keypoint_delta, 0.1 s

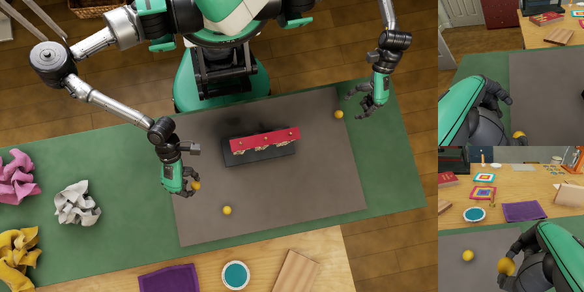R -74 918 7, 47 86 -17, -33 -1 -94, 14, tips 15 25 124, 16 64 126, 6 45 62, -10 42 56, -22 42 51. L 431 948 258, -46 86 -24, -45 1 89, 35, tips 15 -13 124, 15 -81 125, 6 -44 74, -10 -40 67, -21 -39 60. Base. Camera 1865, 0 99 14, 100 0 0

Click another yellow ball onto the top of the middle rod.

R527467534495501488505501515t501512497i501490497m500500500r499501499l500500500 L516535504500501515496501503t500500500i500500500m500500500r500500500l500500500 B500500500
